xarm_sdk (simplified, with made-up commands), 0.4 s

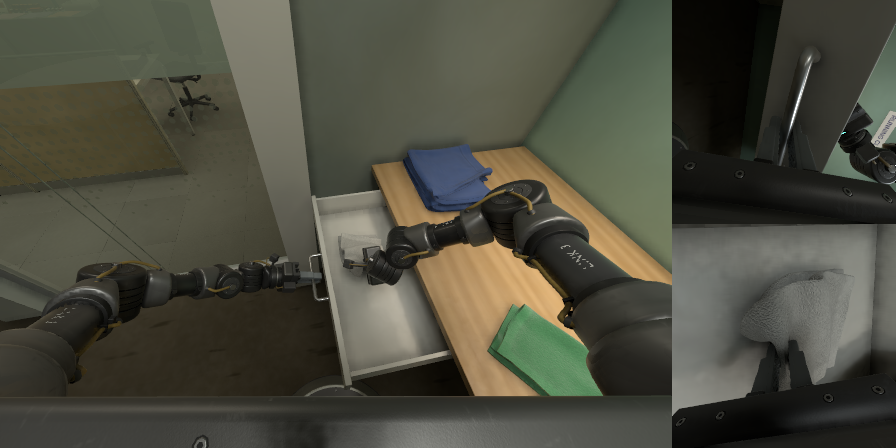R 537 -106 762, 53 10 -84, 83 16 54, 13. L 487 62 759, 17 -91 -37, 7 -37 93, 12. Base. Head 0 52. Camera 125 0 1497, 62 0 -78, 0 -100 0
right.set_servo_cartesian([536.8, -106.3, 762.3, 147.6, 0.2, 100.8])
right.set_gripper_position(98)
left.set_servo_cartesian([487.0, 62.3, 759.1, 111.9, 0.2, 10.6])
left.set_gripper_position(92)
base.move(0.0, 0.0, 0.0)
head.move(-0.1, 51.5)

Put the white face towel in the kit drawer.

right.set_servo_cartesian([527.5, -104.0, 776.4, 146.9, -0.2, 100.7])
right.set_gripper_position(61)
left.set_servo_cartesian([488.0, 62.4, 758.9, 111.8, 0.0, 10.6])
left.set_gripper_position(0)
